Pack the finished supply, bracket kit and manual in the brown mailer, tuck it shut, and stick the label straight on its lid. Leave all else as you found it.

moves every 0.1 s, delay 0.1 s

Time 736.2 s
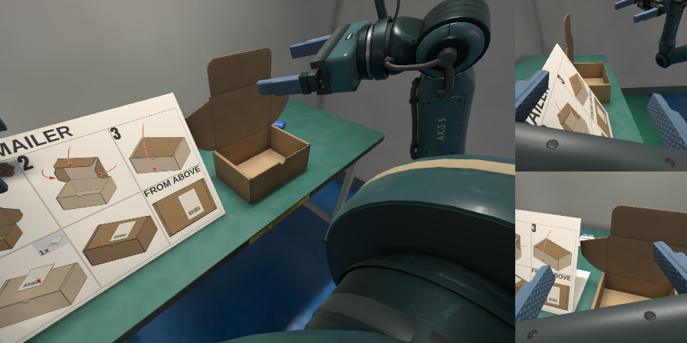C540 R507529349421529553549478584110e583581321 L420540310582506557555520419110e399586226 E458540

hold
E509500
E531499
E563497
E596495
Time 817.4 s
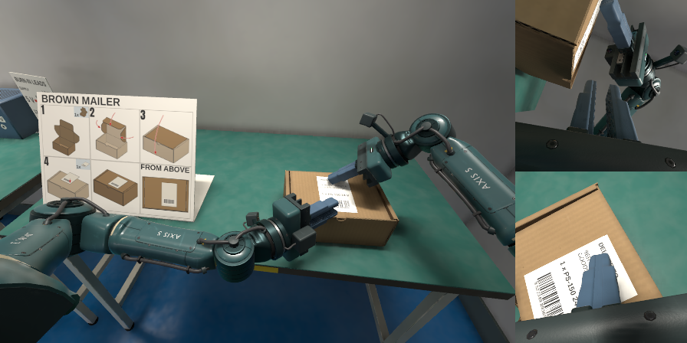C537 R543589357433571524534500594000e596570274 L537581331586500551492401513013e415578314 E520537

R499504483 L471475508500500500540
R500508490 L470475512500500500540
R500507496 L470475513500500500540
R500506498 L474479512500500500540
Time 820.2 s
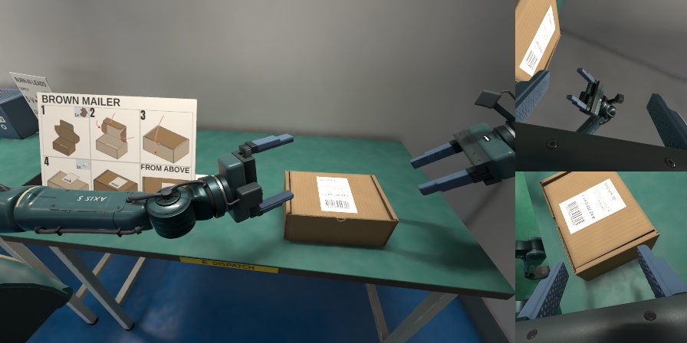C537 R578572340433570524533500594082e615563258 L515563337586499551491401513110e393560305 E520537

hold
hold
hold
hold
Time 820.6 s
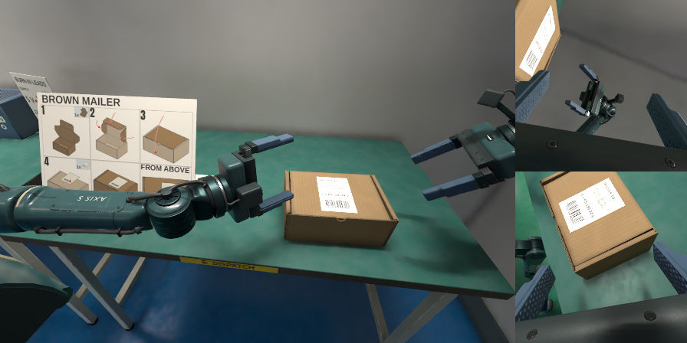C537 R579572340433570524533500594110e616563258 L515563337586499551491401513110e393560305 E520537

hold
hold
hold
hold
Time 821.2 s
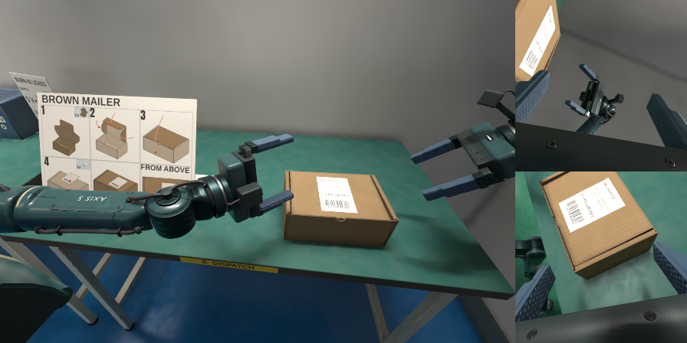C537 R579572340433570524533500594110e616563258 L515563337586499551491401513110e393560305 E520537

done
